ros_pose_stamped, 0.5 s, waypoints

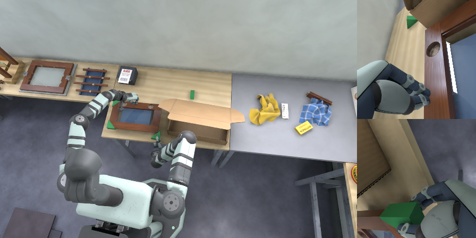R 446 -8 63, 94 35 0, -1 1 -100, 22, tips 13 20 104, 20 54 105, 6 54 106, -9 36 47. L 649 191 86, 1 -1 -100, -64 77 -1, 0, tips 13 -35 105, 20 -42 105, 5 -41 105, -8 -34 53. Base. Camera 64 -282 1397, 37 12 -92, 20 -98 -4
right_pose: {position: {x: 0.4462, y: -0.0080, z: 0.0632}, orientation: {x: -0.578, y: 0.409, z: -0.398, w: 0.583}}
right_gripper: {position: 0.0219}
right_thumb: {thumb_x: 0.0131, thumb_y: 0.0197, thumb_z: 0.1045}
right_index: {index_x: 0.0200, index_y: 0.0541, index_z: 0.1051}
right_middle: {middle_x: 0.0059, middle_y: 0.0543, middle_z: 0.1058}
right_ring: {ring_x: -0.0086, ring_y: 0.0357, ring_z: 0.0466}
left_pose: {position: {x: 0.6488, y: 0.1913, z: 0.0858}, orientation: {x: -0.339, y: 0.941, z: -0.004, w: 0.003}}
left_gripper: {position: 0.0000}
left_thumb: {thumb_x: 0.0127, thumb_y: -0.0349, thumb_z: 0.1047}
left_index: {index_x: 0.0199, index_y: -0.0417, index_z: 0.1054}
left_middle: {middle_x: 0.0052, middle_y: -0.0414, middle_z: 0.1052}
left_ring: {ring_x: -0.0084, ring_y: -0.0343, ring_z: 0.0528}
base: {forward: 0.0000, left: 0.0000, turn_left: 0.000}

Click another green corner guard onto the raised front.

right_pose: {position: {x: 0.4464, y: -0.0061, z: 0.0527}, orientation: {x: -0.579, y: 0.408, z: -0.397, w: 0.583}}
right_gripper: {position: 0.0069}
right_thumb: {thumb_x: 0.0155, thumb_y: 0.0434, thumb_z: 0.0966}
right_index: {index_x: 0.0181, index_y: 0.0411, index_z: 0.1003}
right_middle: {middle_x: 0.0050, middle_y: 0.0430, middle_z: 0.1015}
right_ring: {ring_x: -0.0086, ring_y: 0.0353, ring_z: 0.0469}
left_pose: {position: {x: 0.6476, y: 0.1925, z: 0.0725}, orientation: {x: -0.340, y: 0.941, z: -0.004, w: 0.003}}
left_thumb: {thumb_x: 0.0127, thumb_y: -0.0392, thumb_z: 0.1032}
left_index: {index_x: 0.0188, index_y: -0.0391, index_z: 0.1051}
left_middle: {middle_x: 0.0051, middle_y: -0.0397, middle_z: 0.1043}
left_ring: {ring_x: -0.0084, ring_y: -0.0343, ring_z: 0.0529}
base: {forward: 0.0002, left: 0.0000, turn_left: 0.000}
